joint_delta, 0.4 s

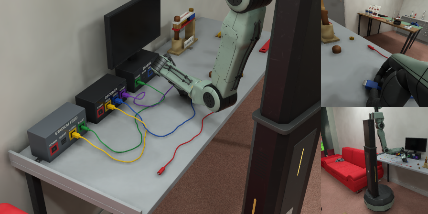R joints 8 6 85 -42 -101 137, 469 -220 -2, 25 -31 -92, -79 -62 0, 6, tips 22 38 128, 24 72 130, 8 53 78, -13 50 70. Torso joints 720. Base. Camera -642 1056 1073, 60 -58 -56, -70 -72 0

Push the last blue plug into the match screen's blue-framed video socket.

R501487555491487452494t500504498i501495497m500501498r500501498 B500500500
